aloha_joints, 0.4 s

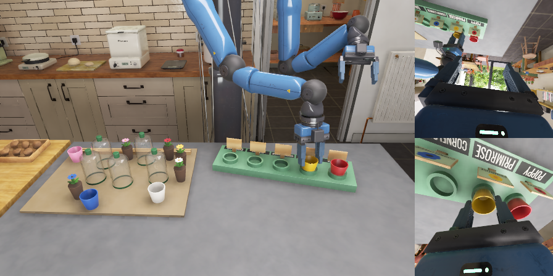R joints -29 31 63 -6 -84 34, 595 39 960, 19 -1 -98, 9 100 0, 50. L joints 32 -2 135 42 -101 -42, 462 284 1161, 64 -37 -67, 50 87 0, 94. Torso joints 824. Base. Camera 1232 -470 1487, -84 22 -50, 27 96 -4
[0.562, -0.039, 2.354, 0.732, -1.771, -0.729, 1.00, -0.499, 0.541, 1.095, -0.104, -1.473, 0.592, 0.53, 0.824, 0.000, 0.000, 0.000]

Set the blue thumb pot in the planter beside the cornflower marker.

[0.562, -0.039, 2.354, 0.732, -1.771, -0.729, 1.00, -0.499, 0.542, 1.095, -0.104, -1.473, 0.592, 0.66, 0.824, 0.000, 0.000, 0.000]
